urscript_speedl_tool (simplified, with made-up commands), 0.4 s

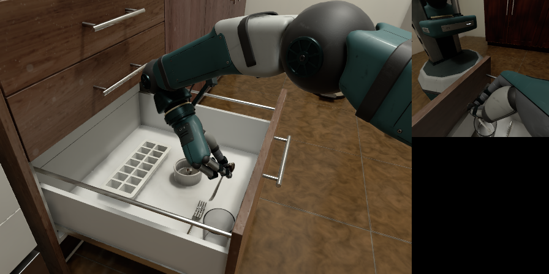R 67 408 457, 69 72 5, -8 14 -99, 0, tips 15 39 124, 17 52 126, 6 45 62. Camera 625, 4 58 82, 100 -6 0

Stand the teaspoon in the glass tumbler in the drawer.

speedl(in_tool([0.002, 0.019, 0.042, -0.12, 0.03, -0.22]), a=5)
rq_move(255)
set_thumb([0.000, -0.007, 0.002])
set_index([-0.002, 0.005, 0.003])
set_middle([0.000, -0.003, 0.008])
